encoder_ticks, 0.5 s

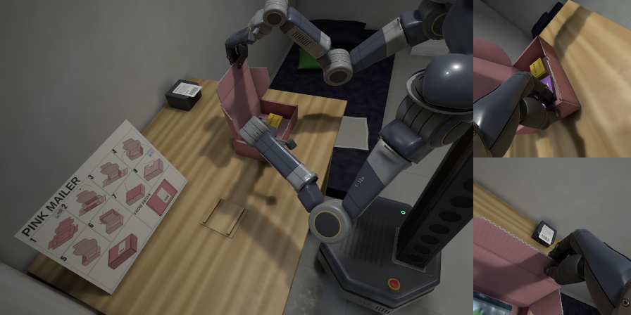R joints -13 60 -12 76 -8 -93 22, 644 -43 1057, 15 -1 -99, 99 -4 15, 0, tips 15 39 125, 21 52 124, 4 52 125, -12 54 121, -27 57 109. L joints 48 46 -71 88 73 -77 -63, 482 120 843, 14 0 -99, -4 100 -1, 5, tips 15 -36 124, 21 -55 125, 4 -56 125, -12 -57 121, -27 -54 109. Torso joints 567. Base. Camera 200 736 1613, 37 -54 -76, -90 -42 -14
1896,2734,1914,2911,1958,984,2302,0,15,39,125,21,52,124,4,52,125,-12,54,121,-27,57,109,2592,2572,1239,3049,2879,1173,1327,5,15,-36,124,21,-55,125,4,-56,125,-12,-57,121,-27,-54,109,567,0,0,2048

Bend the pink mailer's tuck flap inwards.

1918,2481,1819,3165,1770,1208,2399,0,17,60,116,20,44,121,4,46,122,-12,51,120,-27,54,109,2591,2572,1240,3047,2879,1174,1328,0,17,-56,116,20,-45,121,4,-51,122,-12,-55,121,-27,-53,109,567,0,0,2048
